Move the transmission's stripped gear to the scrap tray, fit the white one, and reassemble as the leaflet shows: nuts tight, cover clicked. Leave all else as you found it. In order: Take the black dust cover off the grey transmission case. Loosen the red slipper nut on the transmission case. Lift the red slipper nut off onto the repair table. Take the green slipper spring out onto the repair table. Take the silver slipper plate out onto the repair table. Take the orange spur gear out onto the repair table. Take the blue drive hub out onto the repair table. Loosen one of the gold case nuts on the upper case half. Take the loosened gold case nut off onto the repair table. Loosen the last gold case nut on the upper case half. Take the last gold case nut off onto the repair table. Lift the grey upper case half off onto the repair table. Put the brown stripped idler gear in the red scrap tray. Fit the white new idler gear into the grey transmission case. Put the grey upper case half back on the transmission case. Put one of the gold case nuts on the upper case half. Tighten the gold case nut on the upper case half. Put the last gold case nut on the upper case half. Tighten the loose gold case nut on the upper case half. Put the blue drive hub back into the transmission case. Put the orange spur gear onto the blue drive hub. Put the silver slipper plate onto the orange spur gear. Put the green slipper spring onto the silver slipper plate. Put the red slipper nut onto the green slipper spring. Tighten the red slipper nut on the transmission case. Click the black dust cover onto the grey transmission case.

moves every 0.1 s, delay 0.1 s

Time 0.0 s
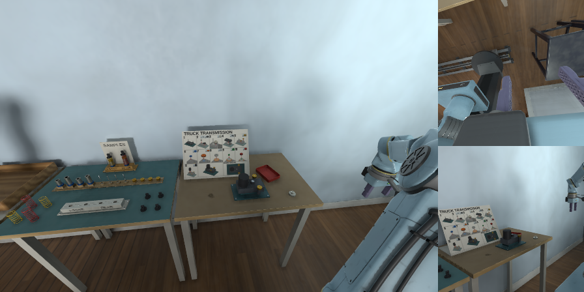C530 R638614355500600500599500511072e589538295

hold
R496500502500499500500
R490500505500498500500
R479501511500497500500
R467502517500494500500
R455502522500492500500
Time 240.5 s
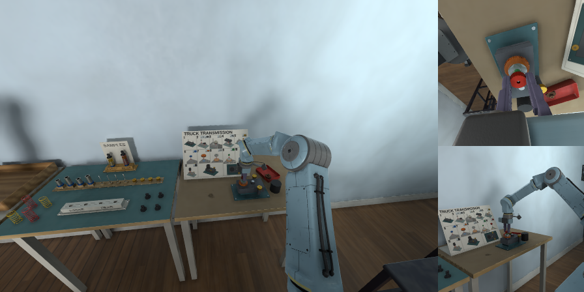C530 R533645410500600500511500599023e557558340

R495500502500554500500
R496500502500555500500
R496500503500555500500
R497500504499555500500
R498500504499556500500
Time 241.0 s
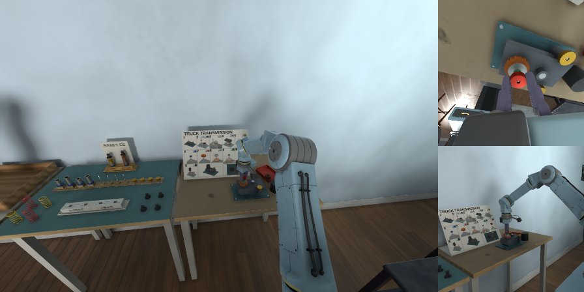C530 R531645412500600501591500542023e547557340

R499500505499558500500
R500500505499558500500
R501500505499559500500e487504502
R502500504500559500500
R503500503500558500500
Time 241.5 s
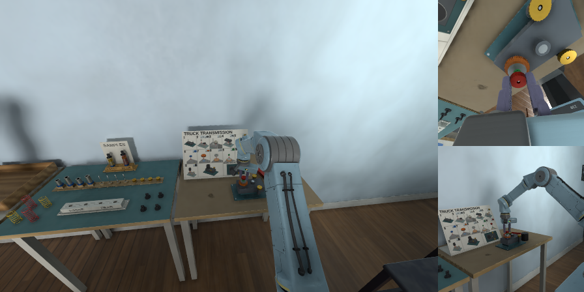C530 R531645415500600500579500439023e538558341

R504500503500559500500
R505500502500560500500
R505500501500558500500
R505500499500558500500
R505500498500558500500
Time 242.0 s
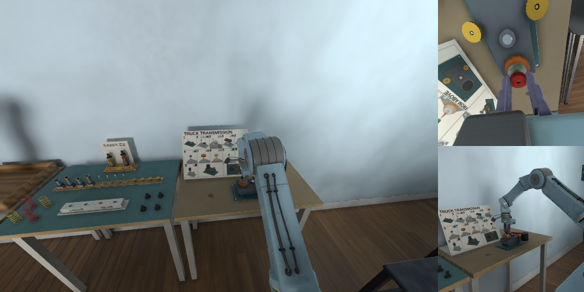C530 R534645416501600500481500402023e529560341

R504500497500559500500
R504500497500559500500
R503500496500559500500
R502500495500559500500
R501500496500552500500
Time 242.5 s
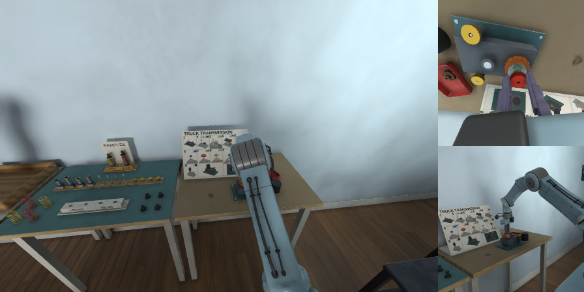C530 R536645414500600499404500473023e519562341

R500500497500541500500e489502498
R500500498500530500500
R500500499501519500500
R500500500501510500500
hold
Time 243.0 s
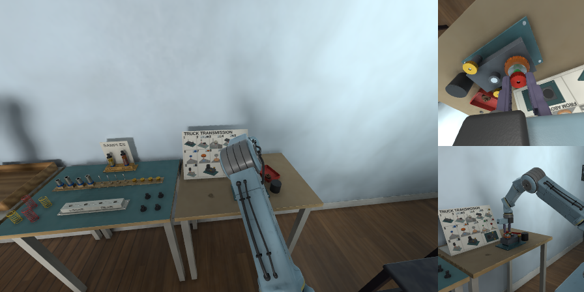C530 R536645412500600500403500523023e515563340

hold
R502500502500486500510
R504500503500470500500
R503500505500456500500
R500500507500446500500
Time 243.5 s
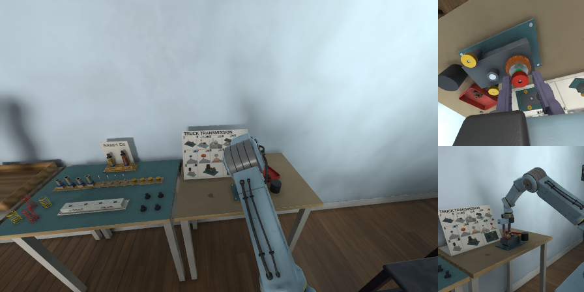C530 R537645413500600500401500484033e519562341

R497500507500441500500
R496500507500440500500
R494500505500440500500
R493500504500442500500
R492500502500441500500
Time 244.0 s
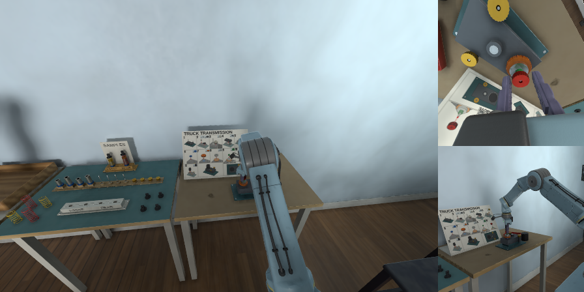C530 R535645416500600500469500405033e529561342

R492500501500440500500
R493500499500441500500
R493500497500441500500
R493500495500441500500
R494500494500441500500
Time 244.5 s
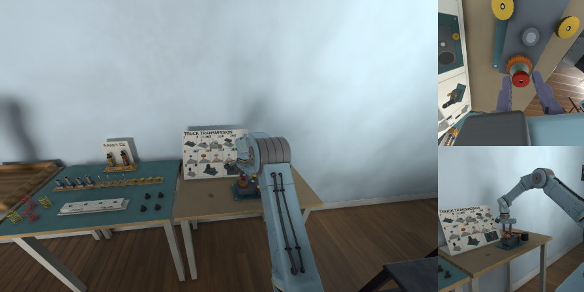C530 R531645415500600500572500431033e536559342

R496500493500441500500
R498500492500441500500e520497498
R500500492500441500500
R502500492500443500500
R502500493500444500500
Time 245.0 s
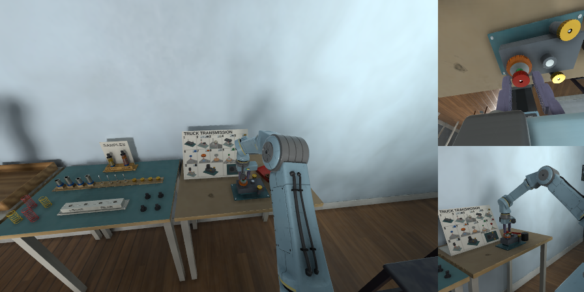C530 R530645411500600500594500533033e546557340

R503500494500444500500
R506500495500444500500
R507500496500445500500
R507500497500447500500
R506501498500448500500
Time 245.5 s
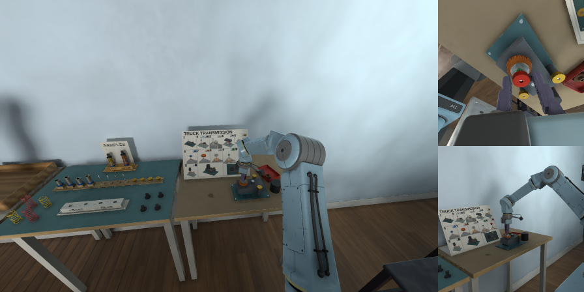C530 R533645409500600500521500598033e555557340

R507500500500448500500
R507500502500449500500
R507500503500449500500
R506501504500448501500e518510503
R505500505500448501500e526516506
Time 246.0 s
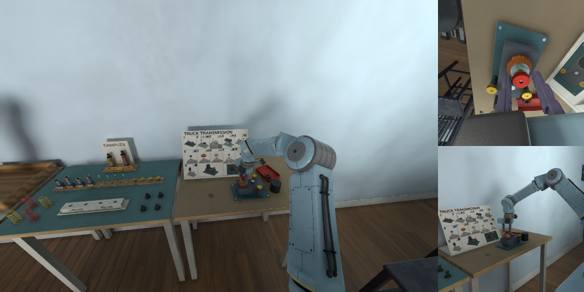C530 R536645410500600500431500572033e564561341

R504500505500454500500e527520507
R502500505500463500467e517516506
R499500504500477500500
R497500502500491500500
R499500499500506500500
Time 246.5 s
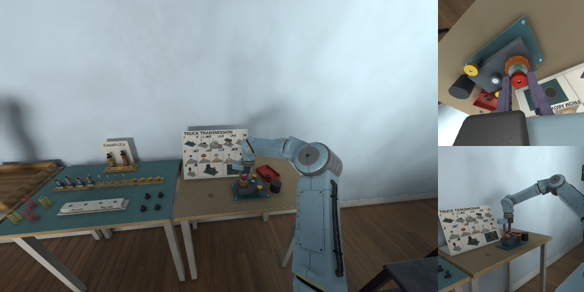C530 R537645412500600500403500523023e571567343

R499500498500520500500
R498501497500534500500e486488496
R497501496500544500500e476482494
R496500496500549500500
R496500497500550500500
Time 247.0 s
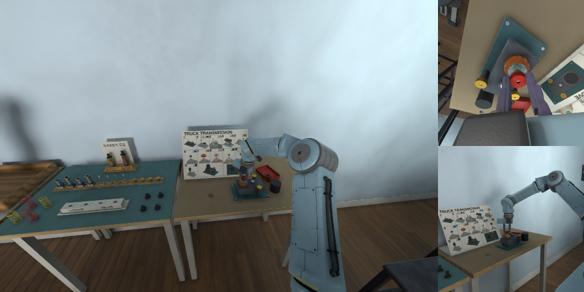C530 R535645411500600500436500577023e564561342

R495500497500551500500
R495500498500553500500
R495500499500553500500
R495500500500552500500
R495500501499552500500
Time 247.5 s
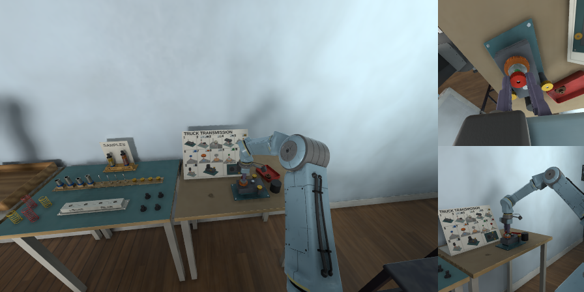C530 R533645410500600501527500596023e555558340

R495500502499554500500
R496500503499555500500
R496500504499556500500
R497500504499556500500
R499500505499556500500
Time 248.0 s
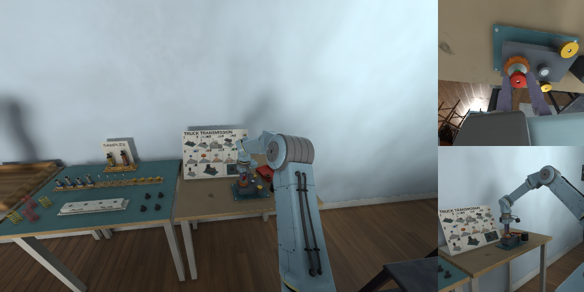C530 R531645412500600501597500526023e545557340

R500500505500558500500e486502502
R501500505500558500500
R502500504500558500500
R503500504500558500500
R504500503500558500500
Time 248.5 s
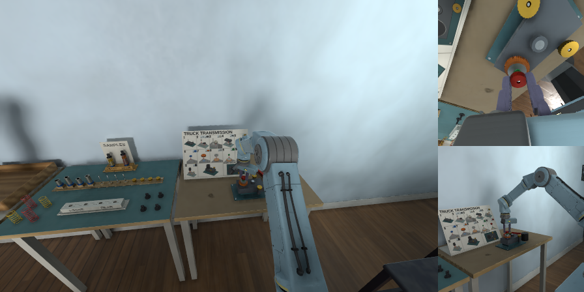C530 R532645415500600500568500427023e537558341

R504500502500558500500
R505500501500559501500
R505500499500559501500
R505500498500558500500
R505500497500558500500
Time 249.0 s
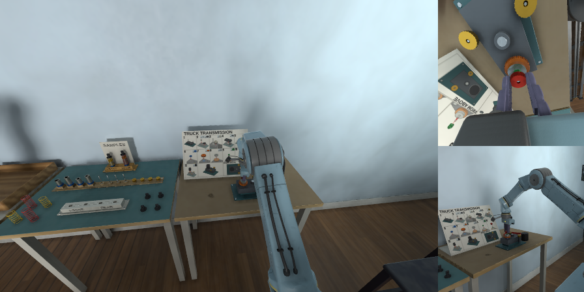C530 R535645415500600500465500406023e528560341

R504500496500558500500
R503500495500558500500
R502500494500558500500e485501497
R501500494500558500500
R500500494500558500500
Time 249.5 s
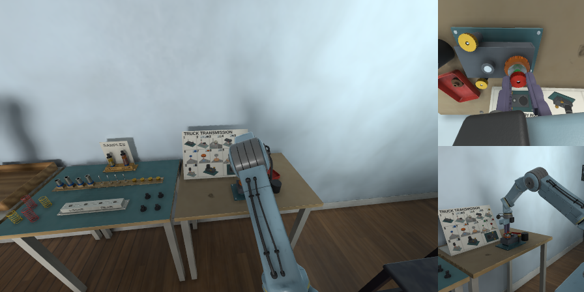C530 R536645413500600500401500487023e519561340

R499500494500554500500
R498500495500548500500e473511498
R498500496500540500500e467518500
R498500497500532500500e468521501
R498500497500524500500e475518501
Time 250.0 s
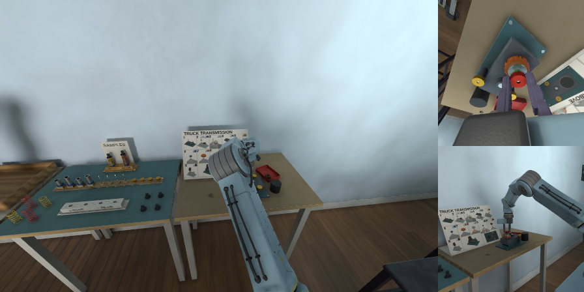C530 R536645411500600500424500565023e504569340

R499500498500517500500e481516501
R499500498500510500500
Re493507500
R500500499
R500500499500500500500
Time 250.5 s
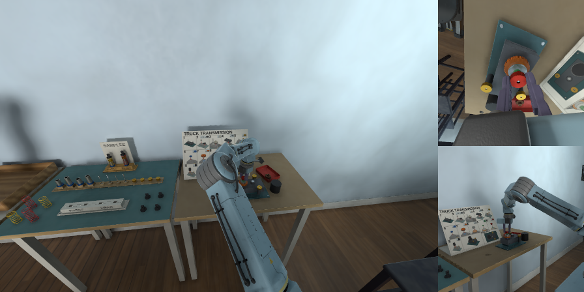C530 R535645411500600500436500577023e499574340

hold
hold
R503500499500486500510e500501500
R505500499500472500500
R505500501500464500500
R504500504500461500500
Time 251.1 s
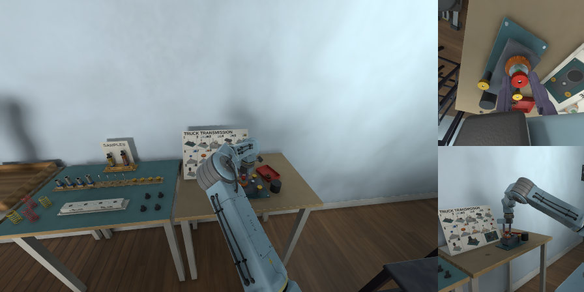C530 R537645411500600500419500558033e501572341

R502500505500463500500
R500500504500468500467
R499500503500481500500
R498500501500495500500
R499500499500509500500
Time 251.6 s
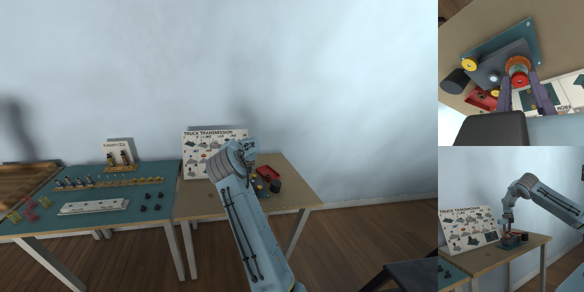C530 R537645413500600500400500509024e506569341

R499500498500518500500
R499500498500522500500
R499500498500522500500
R499500498500522500500
R499500498500521500500
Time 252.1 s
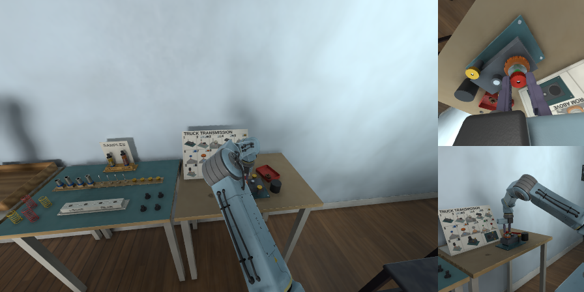C530 R536645412500600500409500541023e502572341

R499500499500513500500
hold
hold
R499500499500510500500
R499500498500518500500e488512501
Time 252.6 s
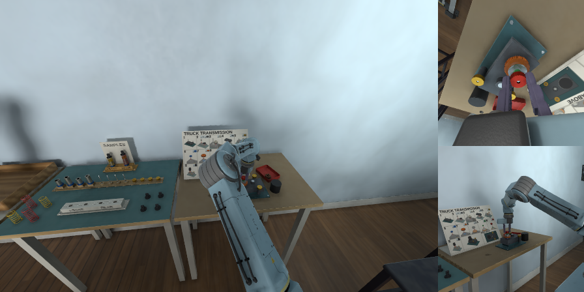C530 R536645411500600500417500555023e500573341

R499500498500518500500e484518502
R499500499500513500500e486517502
R500500499500508500500
hold
hold
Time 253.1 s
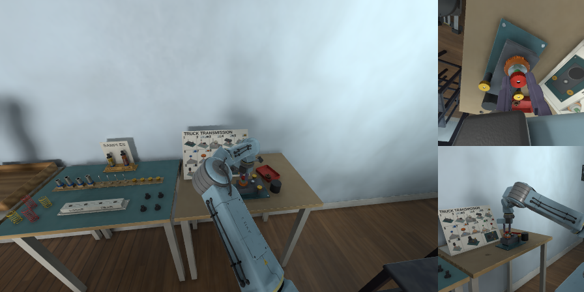C530 R536645411500600500432500573023e495579341

R500500500500501500510
R500500500500501500507e497504500
Re496506501
hold
R500499500500500500507
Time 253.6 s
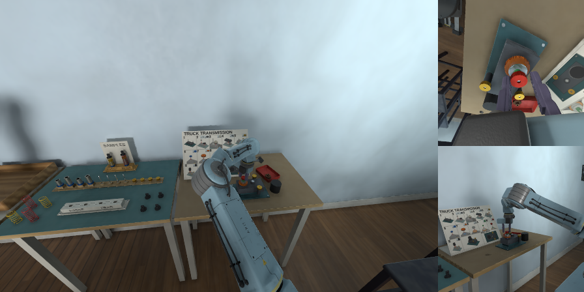C530 R536645411500600500432500574030e494581341

R501494498
R503487497500499500500
R506480498500496500500
R509476500500491500533
R520481503500477500500
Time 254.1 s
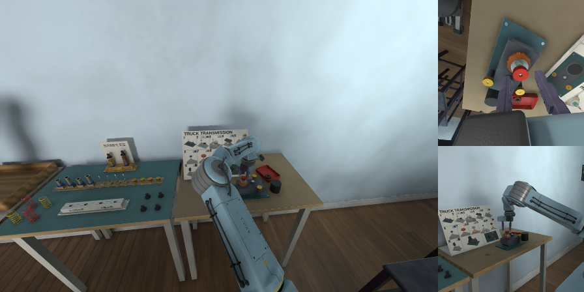C530 R537639410500600500429500571039e497576340

R531489506500463500500
R539498509500454500500
R540503510500450500500
R540507512500448500500
R538510514500448500500
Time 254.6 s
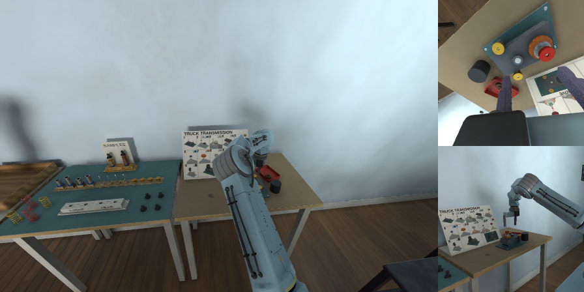C530 R557636415500600500400500491070e518569345

R535513515500447500500
R533514515500447500500
R531516514500448500500
R528518513500449501500
R523518510500452501500
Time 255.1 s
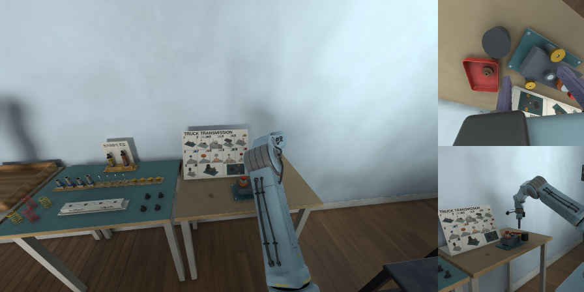C530 R573643422500600500444500417070e540573352

R519517508501458500500
R512516505501470500500
R508513503500482500500
R503507501500492500500
R501504500
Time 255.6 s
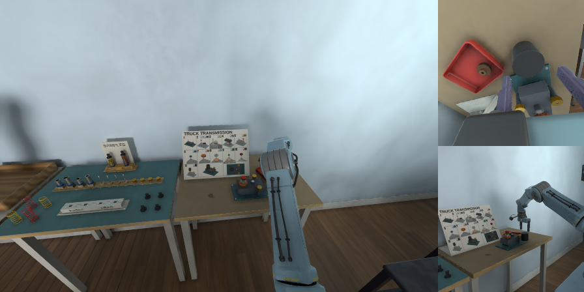C530 R581651425500600500499500400070e549577354

R500503500
R500502500500500500500
hold
hold
hold
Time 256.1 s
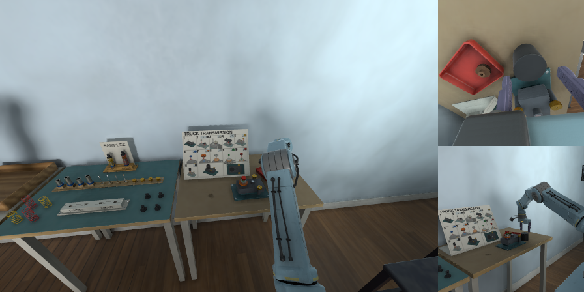C530 R581653425500600500500500400070e549578354

R500506500
R500514500
R501521500
R501524500
R500519499
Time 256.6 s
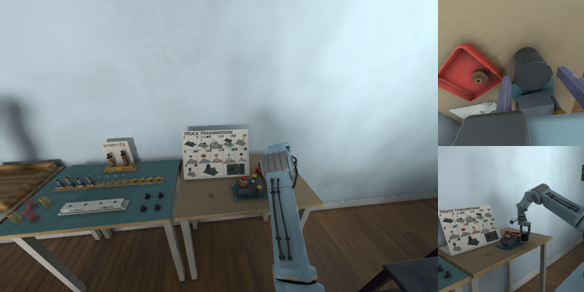C530 R581660425500600500500500400070e549581356

R499512498500500500460
R499504497500500499460
R500501497500500500460
R500499498500500500460
R501500499500500500490
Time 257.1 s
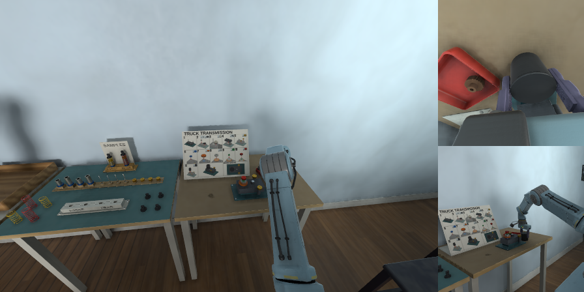C530 R581664424500600500500500400055e548581356

R500500500500500500490
R500500500500500500490
hold
hold
hold
R499493500500499500500
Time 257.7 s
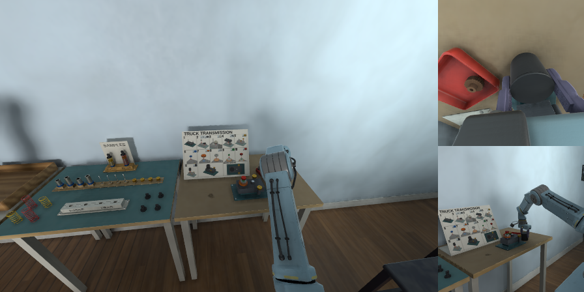C530 R581664424500600500500500400053e548581356

R497485500500497500500
R490473500500489500500
R480465499500479500500
R468458496500466500500
R458457493500454500500e483468480
